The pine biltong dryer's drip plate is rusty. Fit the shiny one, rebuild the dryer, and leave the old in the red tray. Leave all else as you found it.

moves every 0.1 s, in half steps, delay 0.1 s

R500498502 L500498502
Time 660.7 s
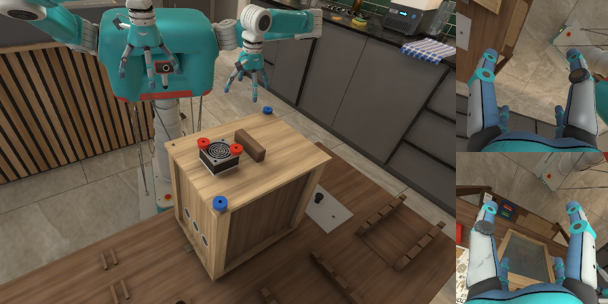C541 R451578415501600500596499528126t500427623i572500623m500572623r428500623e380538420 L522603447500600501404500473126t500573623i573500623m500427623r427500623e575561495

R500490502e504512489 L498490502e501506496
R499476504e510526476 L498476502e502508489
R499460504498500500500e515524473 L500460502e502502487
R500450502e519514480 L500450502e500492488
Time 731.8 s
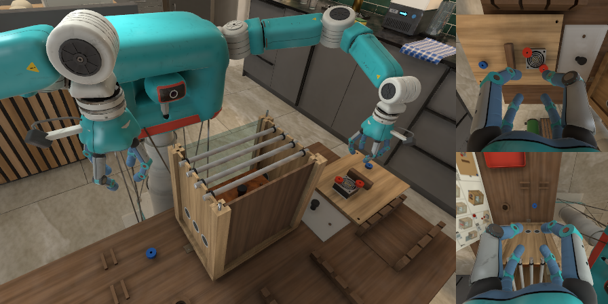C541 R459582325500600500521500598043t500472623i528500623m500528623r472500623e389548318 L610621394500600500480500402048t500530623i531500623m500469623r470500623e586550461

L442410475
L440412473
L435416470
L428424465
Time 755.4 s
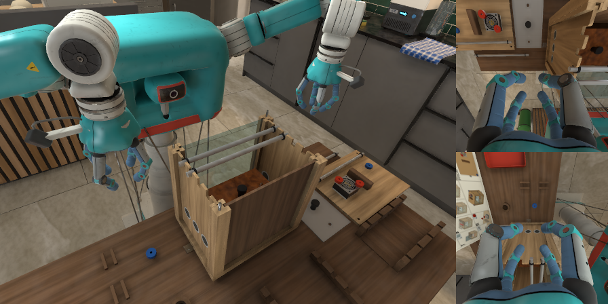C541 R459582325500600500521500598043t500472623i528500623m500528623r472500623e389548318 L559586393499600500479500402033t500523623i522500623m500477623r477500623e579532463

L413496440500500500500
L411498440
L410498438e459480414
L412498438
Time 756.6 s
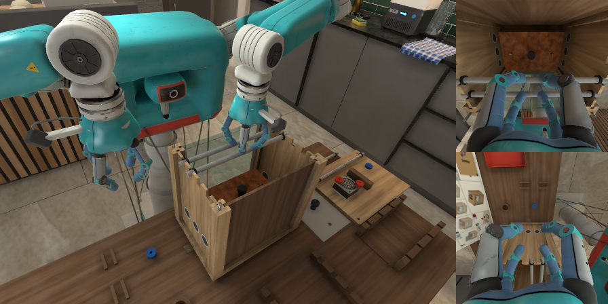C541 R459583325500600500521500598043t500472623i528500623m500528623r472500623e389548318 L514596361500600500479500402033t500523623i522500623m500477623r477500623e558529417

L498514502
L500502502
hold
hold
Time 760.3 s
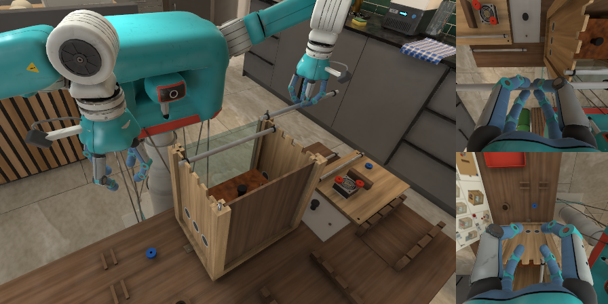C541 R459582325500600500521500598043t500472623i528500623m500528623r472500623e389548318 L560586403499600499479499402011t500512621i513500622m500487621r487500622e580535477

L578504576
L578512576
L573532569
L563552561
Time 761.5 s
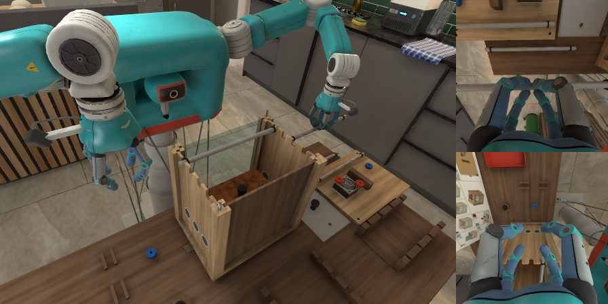C541 R459582325500600500521500598043t500472623i528500623m500528623r472500623e389548318 L587628429498600499479498402012t500512621i513500622m500487621r487500622e579548497

L500604500
L500600498
L498590502
L498570502
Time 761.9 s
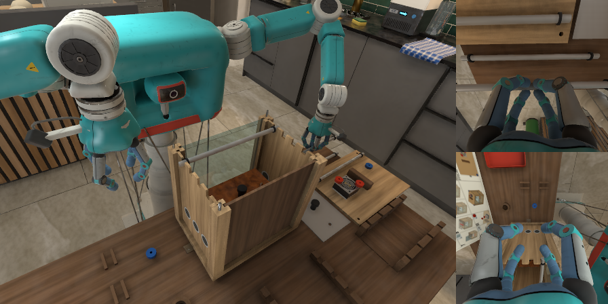C541 R459582325500600500521500598043t500472623i528500623m500528623r472500623e389548318 L586655429498600499479499402012t500512621i513500622m500487621r487500622e585554483

L498548500i480499487m501519488r521499486
L498530500
L500514500i479499487m501519488r521499486
Li479499487m501519488r521499486
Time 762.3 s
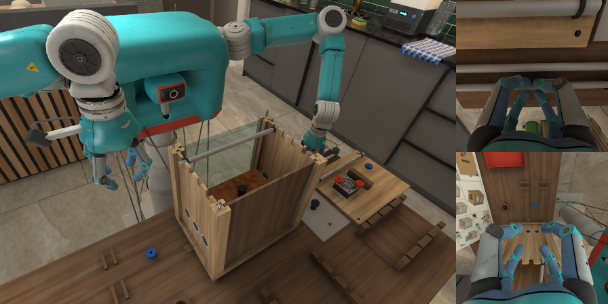C541 R459582325500600500521500598043t500472623i528500623m500528623r472500623e389548318 L586665429498600499479498402011t500512621i513500622m500487621r487500622e587558479

L500500502t500492496i480499487m501519488r520499486
Li480499487m501519488r521499486
Lt500494497i484499491m501515491r516499490
Lt500498499i494500497m500505497r506500497
Lt500501500i501500500m500499500r499500500
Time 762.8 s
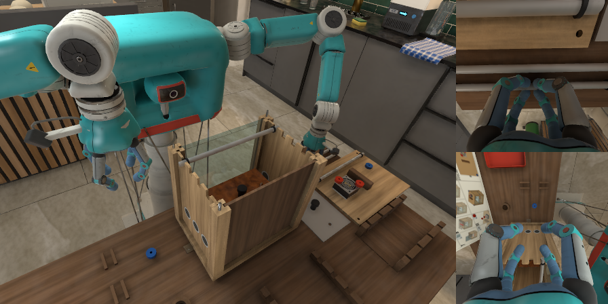C541 R458582325500600500521500598043t500472623i528500623m500528623r472500623e389548318 L586665429498600499479498402012t500512621i513500622m500487621r487500622e587558479

Lt500502500i502500500m500498500r498500500
Lt500503500i503500500m500497500r497500500
Lt500504500i504500500m500496500r496500500
Lt500507502i507500501m500494501r493500501
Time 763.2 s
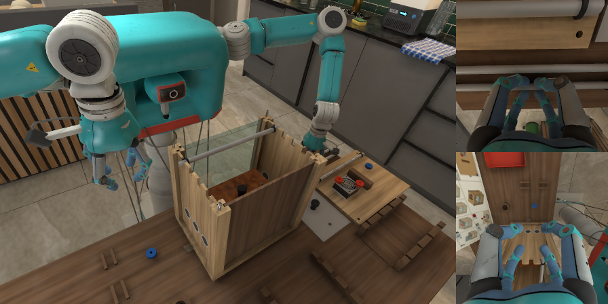C541 R459582325500600500521500598043t500472623i528500623m500528623r472500623e389548318 L587665429498600498479498402016t500514621i515500622m500485621r485500622e587558479

Lt500508502i508500501m500493501r492500501
Li505500501m500495501r495500501
Lt500502501
hold
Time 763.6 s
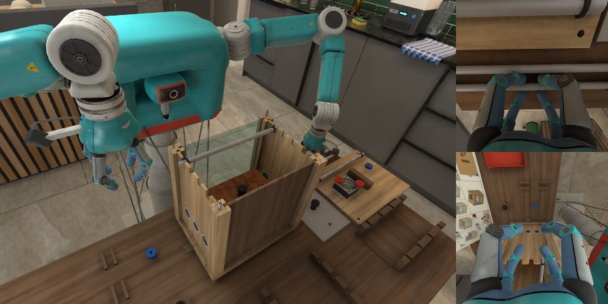C541 R459582325500600500521500598043t500472623i528500623m500528623r472500623e389548318 L587665429498600499479498402032t500523623i523500623m500478622r478500623e587558479

hold
L498494500
L498476500
L498454500m500500501
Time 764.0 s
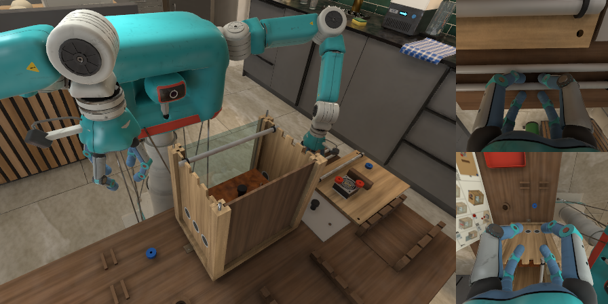C541 R459582325500600500521500598043t500472623i528500623m500528623r472500623e389548318 L586664429498600499479498402032t500522623i523500623m500477623r477500623e587558479

L495430495
L488412488
L480402481
L475398478e485468519
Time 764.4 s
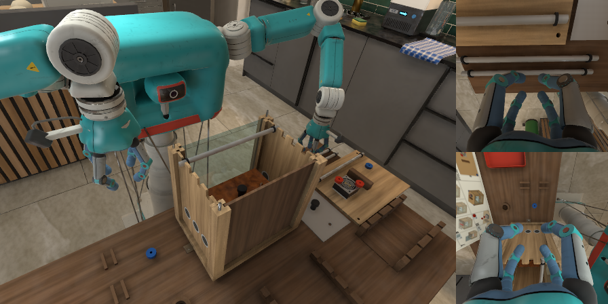C541 R459582325500600500521500598043t500472623i528500623m500528623r472500623e389548318 L585648427498600498479498402032t500522623i523500623m500477623r477500623e584553486

L475396476502500500500
L475398476
L475398476
L473396477
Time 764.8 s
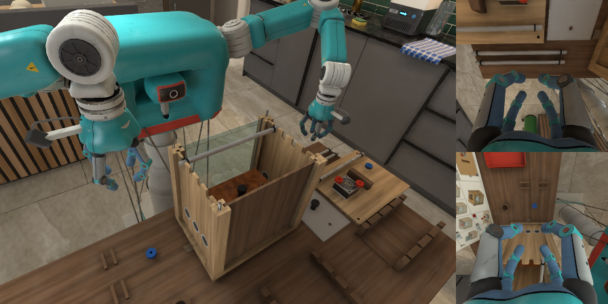C541 R459582325500600500521500598043t500472623i528500623m500528623r472500623e389548318 L579626421499600499479499402032t500522623i523500623m500477623r477500623e581547490

L473398475
L470400473
L463404468502500498500
L454410462
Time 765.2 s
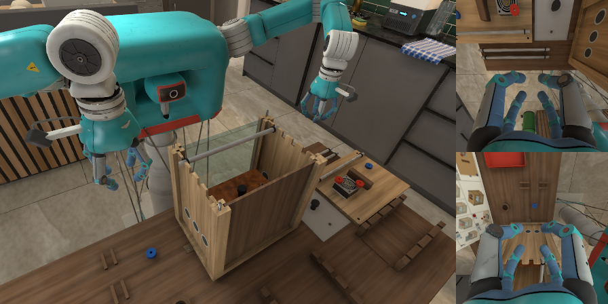C541 R459582325500600500521500598043t500472623i528500623m500528623r472500623e389548318 L573604415499600499479499402032t500522623i523500623m500477623r477500623e580543489

L444420454e498460447
L435432449e494456438
L426446445e492458428
L419462442
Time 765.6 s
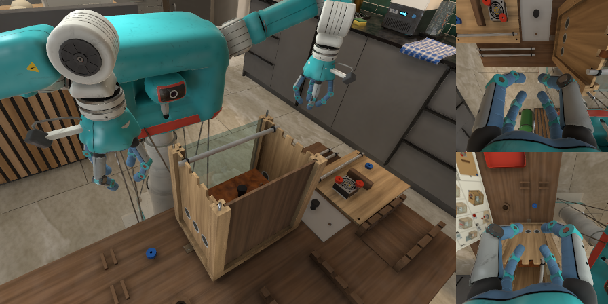C541 R459582325500600500521500598043t500472623i528500623m500528623r472500623e389548318 L558587403500600500479500402032t500522623i523500623m500477623r477500623e579533473

L417476439
L412488438
L412494438e472470410
L413498440e464472409
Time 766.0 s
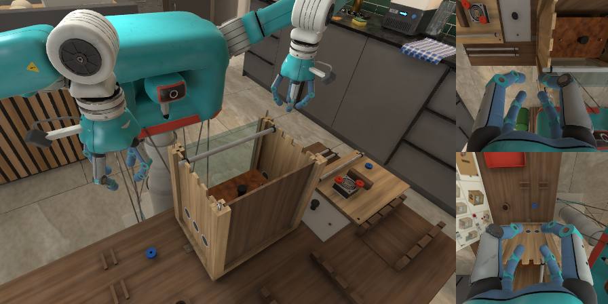C541 R459583325500600500521500598043t500472623i528500623m500528623r472500623e389548318 L539584390500600500479500402032t500522623i523500623m500477623r477500623e574526453

L413498440e460478410
L411498440e454482411
L411498440498500502500e449486414
L415502441
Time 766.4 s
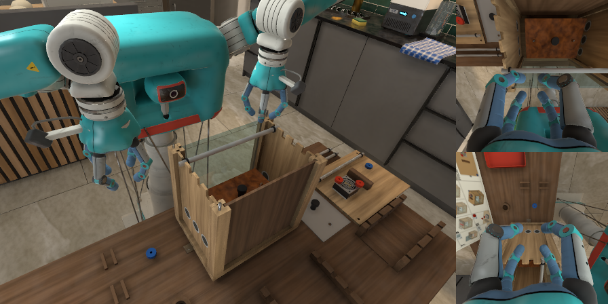C541 R459582325500600500521500598043t500472623i528500623m500528623r472500623e389548318 L520584376500600500479500402032t500522623i523500623m500477623r477500623e564521434

L432520454
L453540468
L477550484
L491550496
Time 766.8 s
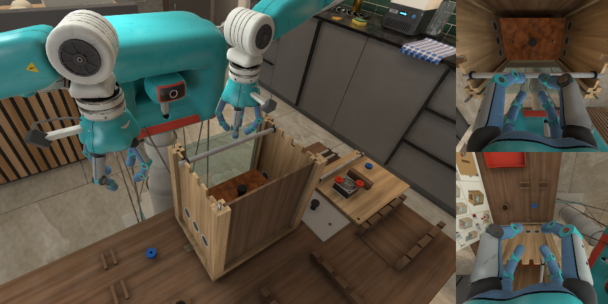C541 R459583325500600500521500598043t500472623i528500623m500528623r472500623e389548318 L509592368500600500479500402032t500522623i523500623m500477623r477500623e557524421

L498540502500500500500
L500532502
L500516502
hold
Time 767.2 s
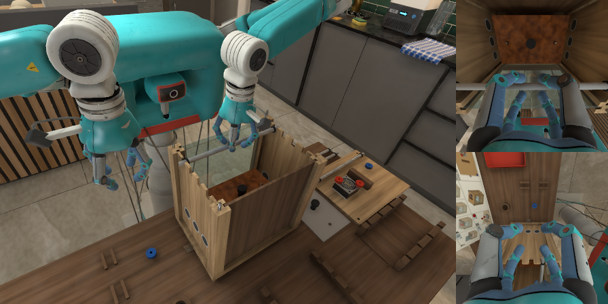C541 R459583325500600500521500598043t500472623i528500623m500528623r472500623e389548318 L509600368500600500479500402032t500522623i523500623m500477623r477500623e558527419

hold
L498498502
hold
hold
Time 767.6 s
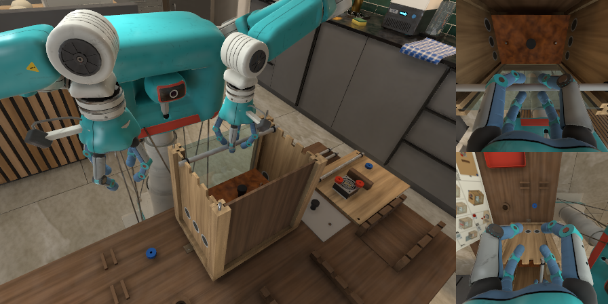C541 R459582325500600500521500598043t500472623i528500623m500528623r472500623e389548318 L509600369500600500479500402032t500522623i523500623m500477623r477500623e558527419

hold
Lt500495500i495500500m500506500r504500500
hold
Lt500495500m500506500r504500500
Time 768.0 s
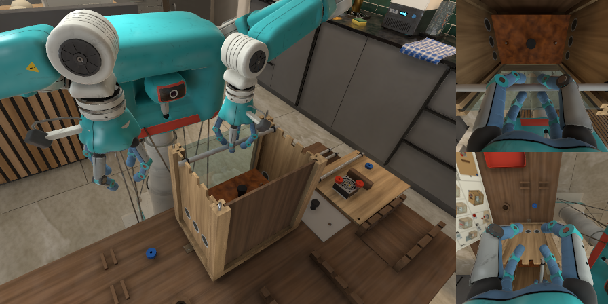C541 R459582325500600500521500598043t500472623i528500623m500528623r472500623e389548318 L509600369500600500479500402025t500519623i520500623m500481624r480500623e558527419

Lt500495500i495500500m500505499r504500500
Li495500500r504500500
Lt500499499i499500500r501500500
Lt500493497i492500496m500511495r508500496
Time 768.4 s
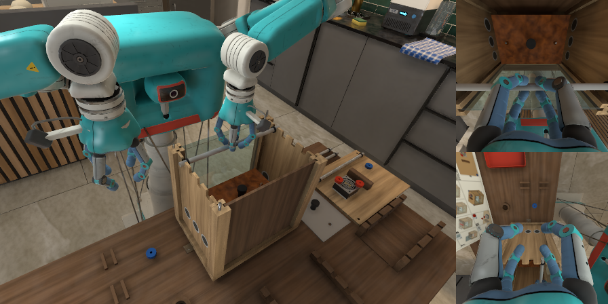C541 R459582325500600500521500598043t500472623i528500623m500528623r472500623e389548318 L509600369500600500479500402019t500516624i516500623m500483624r483500623e558527419

Lt500487493i484500490m500520489r517500491
Lt500484490i478500486m500524485r521500487
Lt500490494i487500493m500516491r512500494
L500488502i489500495r510500495
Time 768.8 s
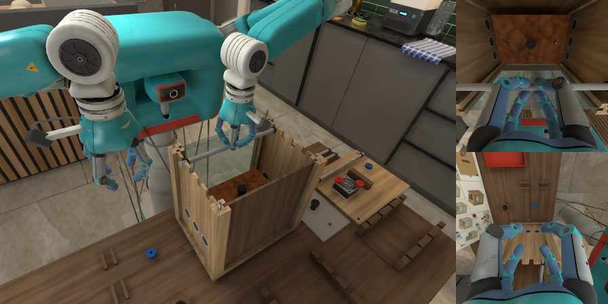C541 R459582325500600500521500598043t500472623i528500623m500528623r472500623e389548318 L509600369500600500479500402013t500513622i513500621m500486622r487500621e558527419

L500476502
L498466502i489500494r511500494
L498464500
L498472500t500490495i486500492m500517490r514500492
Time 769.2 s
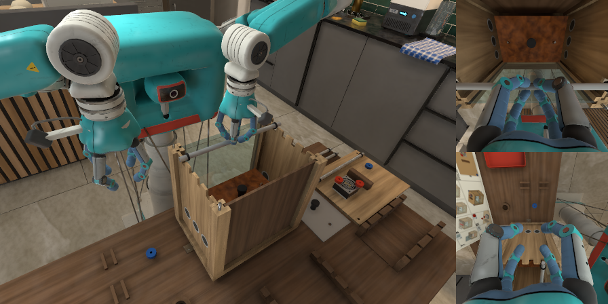C541 R459582325500600500521500598043t500472623i528500623m500528623r472500623e389548318 L509595369500600500479500402012t500512621i513500621m500487622r486500621e558525421

L498486502t500489494i484500490m500519489r516500491
Lt500488493i482500489m500521487r518500489
Lt500488493
hold
hold
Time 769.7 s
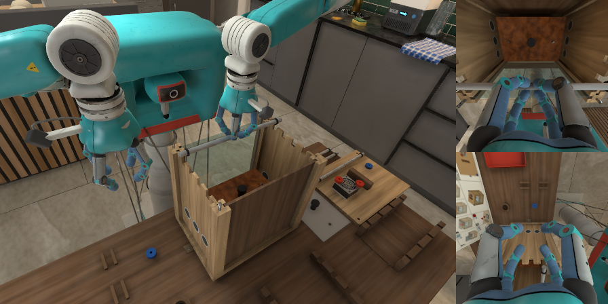C541 R459582325500600500521500598043t500472623i528500623m500528623r472500623e389548318 L509593369500600500479500402011t500512621i513500621m500487622r487500621e557524421

L505476505e498488513
L513458514e505480526
L538462539e528486550
L563480563e549496574
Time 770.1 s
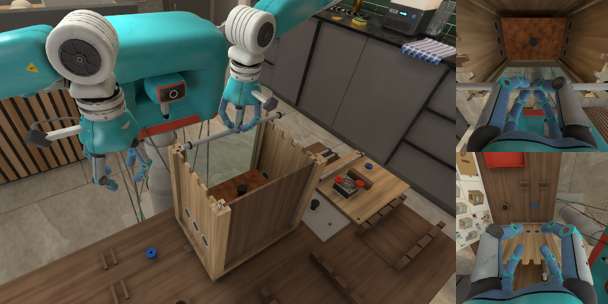C541 R458582325500600500521500598043t500472623i528500623m500528623r472500623e389547318 L513587372500600500479500402011t500512621i513500621m500487622r487500621e560521427

L578492575
R503496504 L580494574
R516496511 L580496574
R535498522 L580498576
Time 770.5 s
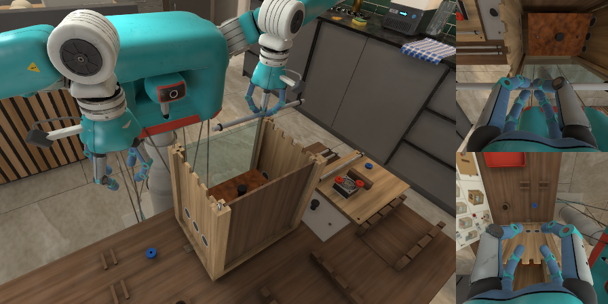C541 R460582326500600500521500598043t500472623i528500623m500528623r472500623e390548318 L531586388499600500479500402011t500512621i513500621m500487622r487500621e572524448

R559500533e560492505 L580498578t500489494r518499489e532522604
R575502542e579490509 L580498576i481499488r518499488e523524606
R585502549e591492515 L580496576500500498500
R587502550 L580498576
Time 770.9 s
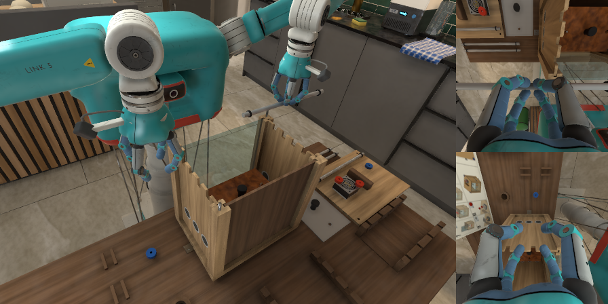C541 R476583334500600500521500598043t500472623i528500623m500528623r472500623e406546320 L549586404499600500479499402011t500512621i513500621m500487622r487500621e578530471

R587500550 L578498576
R587500550 L578498576
R589500550 L578502576502498500500
R589504550 L578512575
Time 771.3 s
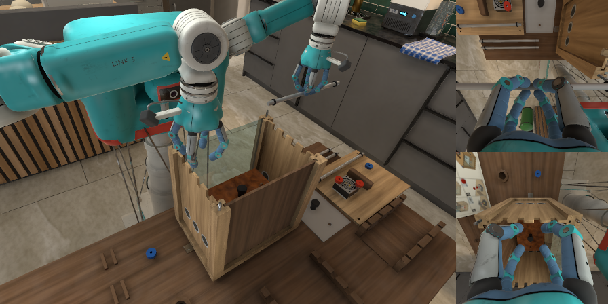C541 R493584344499600500521500598043t500472623i528500623m500528623r472500623e422546324 L564586419499600500479499402011t500512621i513500621m500487622r487500621e578537488

R585514549e579498550 L572532567
R578528546 L562554559
R565550538 L546576546
R546574528 L530592529i481499488r518499488
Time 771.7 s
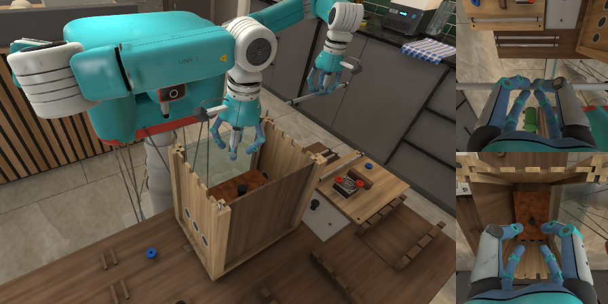C541 R513591355499600500521500598043t500472623i528500623m500528623r472500623e443548337 L580599433499600500480500402011t500512621i513500621m500487622r487500621e574547506

R530590519500500498500 L517600513i481499488r518499488
R519592513 L505604505500500498500i481499488r518499488
R510588508 L500604502i481499488m501522486r518499488
R503580506e504540497 L498604500i481499488r518499488e508500488
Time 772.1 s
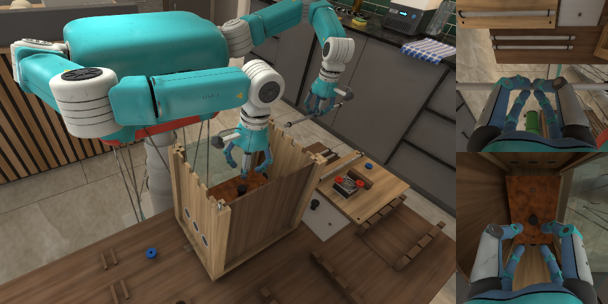C541 R518611358500600500521500598043t500472623i528500623m500528623r472500623e448559338 L582622435499600500480500402011t500512621i513500621m500487622r487500621e575548505

R501562504 L500606498i481499488r518499488e523508461
R500542502 L500606498i481498488r518498488e529504448
R500520500 L500604498i481498488m501521486r518498488e531508439
R498504500 L500600500i481498488r518498488e530522443
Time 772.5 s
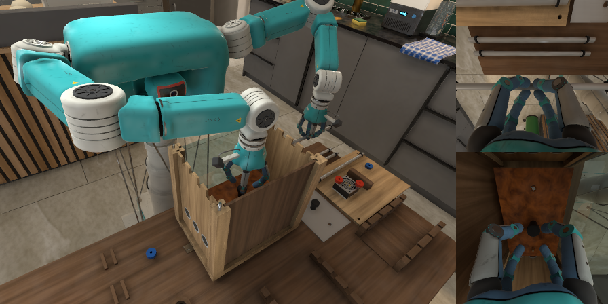C541 R518622358500600500521500598043t500472623i528500623m500528623r472500623e448564338 L582646435500600500480500402011t500512621i513500621m500487622r487500621e581550494

L498590502i481498488m501521486r518498488e527530448
L498570500i481498488m501521486r518498488e520528457
L498548500i481498488r518498488
L500530502t500490495i481498488m501521487r519498488
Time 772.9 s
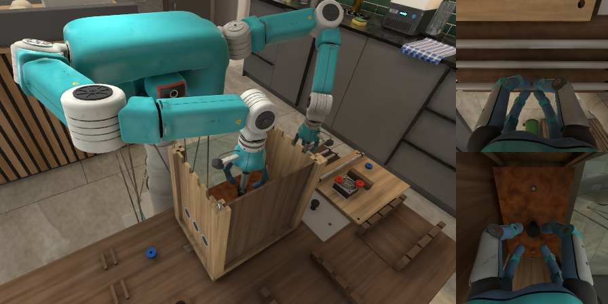C541 R518622358500600500521500598043t500472623i528500623m500528623r472500623e448564338 L582662435499600500480500402011t500512621i513500621m500487622r487500621e585554486

L500514502i481498488m501521487r519498488
Li481498488m501522486r519498488
Li481498488r518498488
Li481498488r518498488
R498500500 Li481498488r518498488
R498510500 Li481498488r518498488
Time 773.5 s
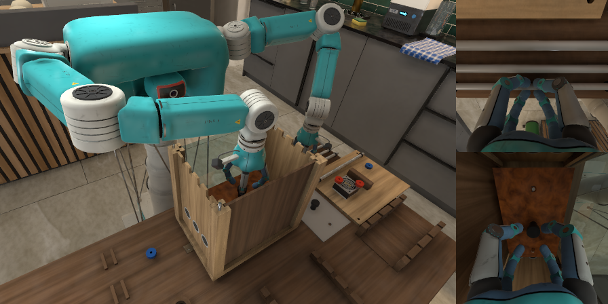C541 R518622358500600500521500598043t500472623i528500623m500528623r472500623e448564338 L582665435500600500480500402011t500512621i513500621m500487622r487500621e586556483

R498522500 Li481498488r518498488
R496530503 Li481498488m501521486r518498488
R496532503 Li481498488m501521486r518498488
R496530503 Li481498488m501521487r518498488
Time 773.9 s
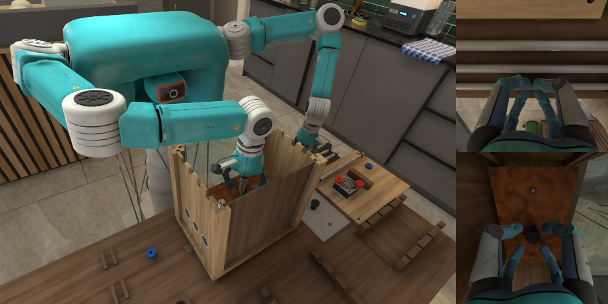C541 R517627358500600500521500598043t500472623i528500623m500528623r472500623e448568338 L582665435500600500480500402011t500512621i513500621m500487622r487500621e586556483

R498522500 Li481498488m501521487r518498488
R498512500 Li481498488m501521487r518498488
Li481498488m501521487r518498488
Li481498488m501521487r518498488
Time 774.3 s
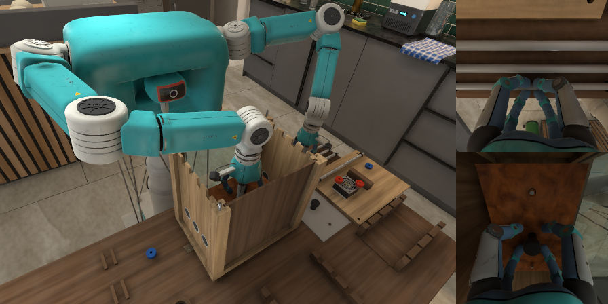C541 R517632358500600500521500598043t500472623i528500623m500528623r472500623e448570338 L582665435500600500480500402011t500512621i513500621m500487622r487500621e586556483

Li481498488m501521487r518498488
Li481498488m501521487r518498488
Li481498488m501521487r518498488
Li481498488m501521487r518498488
Li481498488m501521487r518498488
Rt500504500i497500500m500496500r503500500 Li481498488m501521487r519498488
Rt500512500i489500500m500489500r511500500 Li481498488m501521487r519498488
Rt500512500m500489500 Li481497488m501521487r519497488
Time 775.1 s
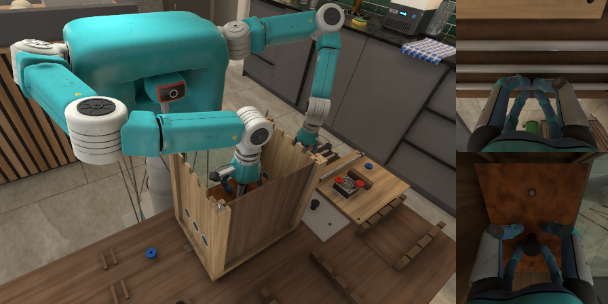C541 R517632358500600500521500598035t500476623i525500623m500525623r475500623e448570338 L582665435500600500480500402011t500512621i513500621m500487622r487500621e586556483

Rt500512500i489500500m500488500r511500500 Li481497488m501521487r519497488
Rt500505500i490500500m500494500r508500500 Li481497488m501521487r519497488
Rt500505500i495500500m500495500r505500500 Li481497488m501521487r519497488
Rt500501500i495500500m500499500r500500499 Li481497488m501521487r519497488
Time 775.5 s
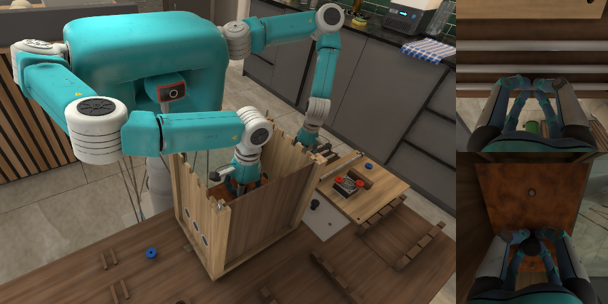C541 R517632358500600500521500598016t500487624i514500623m500516624r484500624e448570338 L582665435500600500480500402011t500512621i513500621m500487622r487500621e586556483

Rt500511494i487500492m500484492r515500492 Li481497488m501521487r519497488
Rt500518488i477500483m500474482r526500483 Li481497488m501521487r519497488
Rt500519487i476500482m500473481r527500482 Li481497488m501521487r519497488
R500494502i477500484m500473482 Li481497488m501521487r519497488
R500478502t500518489 Li481497488m501521487r519497488
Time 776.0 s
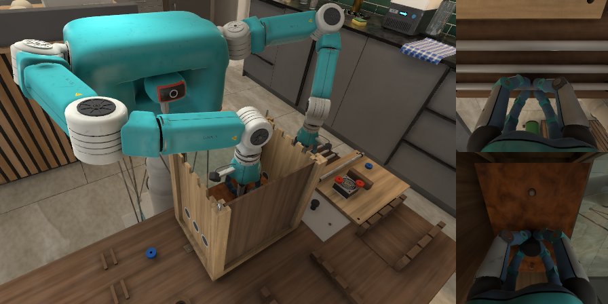C541 R517632358500600500521500598012t500489622i511500622m500514623r486500622e448570338 L582665435500600500480500402011t500512621i513500621m500487622r487500621e586556483

R500464500 Li481497488m501521487r519497488
R500458500 Li481497488m501521487r519497488
R500460500t500520486i474500481m500471478r529500479 Li481497488m501521487r519497488
R500474502t500522484i472500478m500468475r532500476 Li481497488m501521487r519497488
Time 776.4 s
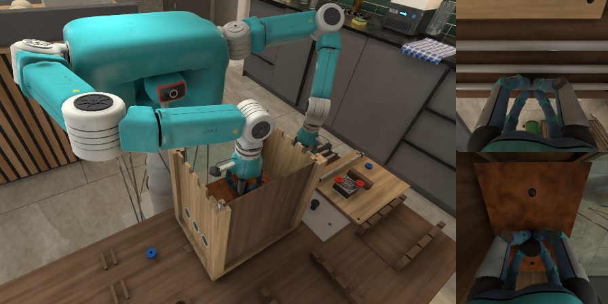C541 R517626358500600500521500598012t500489622i511500622m500514623r486500622e447567337 L582665435500600500480500402011t500512621i513500621m500487622r487500621e586556483

Rt500524481i469500474m500465471r534500472 Li481497488m501521487r519497488
Rt500524482 Li481497488m501521487r519497488
Li481497488m501521487r519497488
Ri469500475 Li481497488m501521487r519497488
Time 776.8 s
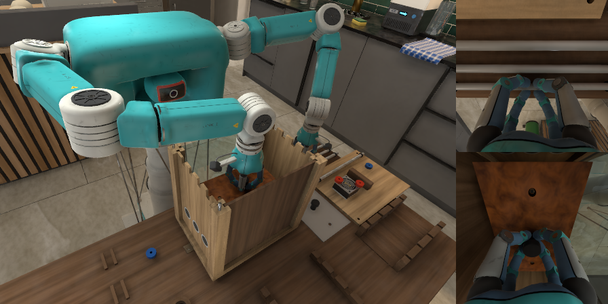C541 R517624358500600500521500598011t500489622i511500621m500514622r486500622e447566337 L582665435500600500480500402011t500512621i513500621m500487622r487500621e586556483

Li481497488m501521487r519497488
Li481497488m501521487r519497488
Li481497487m501521486r519497487
R498492500 Lt500493496i485498491m501517490r515498491
R498472500 Lt500498499i495499497m500506497r505499497
R500448500 Lt500501500i501500500m500499500r499500500
R502420502e499454504 Lt500502500i502500500m500498500r498500500e501502496
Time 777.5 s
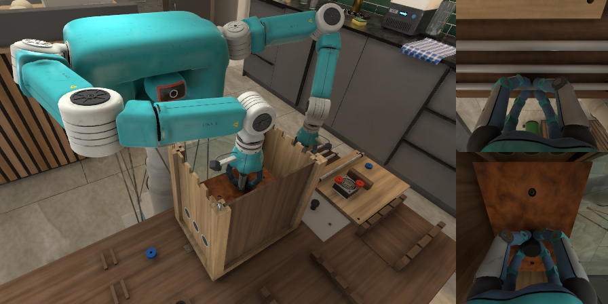C541 R517620358500600500521500598011t500489622i511500621m500514622r486500622e447563337 L582665435500600500480500402013t500513621i513500621m500487622r486500621e586556483

R500398502e495442507 L498496502t500503500i503500500m500497500r497500500
R498386498e496442509 L498482502t500504500i504500500m500496500r496500500
R490388492e493446507 L500462498t500507501i507500501m500493501r493500501
R473396477e476446494 L499450476t500506502
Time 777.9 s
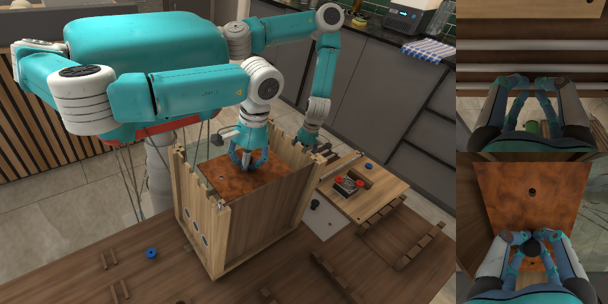C541 R517599357500600500521500598011t500489622i511500621m500514622r486500622e446551339 L582662435500600500480500402020t500516621i517500621m500483622r483500621e585555486

R456412462e457456478 L495450452r496500502
R440440442e442470462 L494460430t500502501i502500501
R427464431 L495470411r499500501
R420484426 L496476405t500501500i501500501
